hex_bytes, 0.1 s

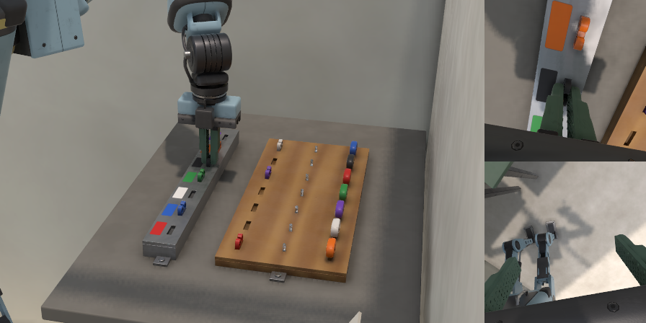R -593 388 813, 0 100 0, -72 0 -70, 110. L -54 675 1401, 0 100 0, 98 0 -21, 7. Base. Camera 720, 1 44 90, 100 -1 0

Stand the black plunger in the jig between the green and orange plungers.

800800800800800800000801800806800800800D22800800800
